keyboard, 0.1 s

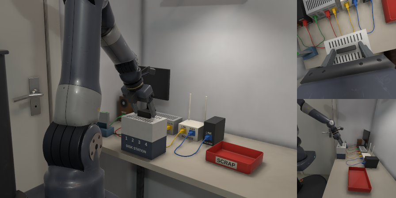R -7 295 1059, 29 87 39, 80 0 -60, 74. Camera 460, 1 23 97, 100 -3 0

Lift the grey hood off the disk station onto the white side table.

-
